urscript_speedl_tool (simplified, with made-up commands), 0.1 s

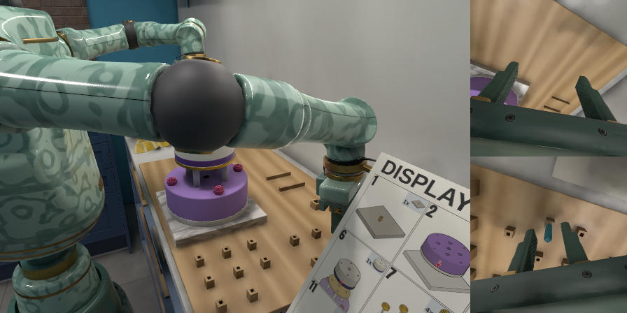R 196 362 461, 9 99 -6, -59 0 -81, 35. L -106 239 930, 11 98 -15, 79 1 62, 80. Base. Camera 431, 0 40 91, 100 1 0

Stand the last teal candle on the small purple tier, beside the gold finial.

right: speedl(in_tool([0.000, 0.000, 0.000, 0.00, 0.00, 0.00]), a=5)
right: rq_move(250)
left: speedl(in_tool([0.000, 0.000, 0.000, 0.00, 0.00, 0.00]), a=5)
left: rq_move(69)
set_base([0.000, 0.000, 0.00])
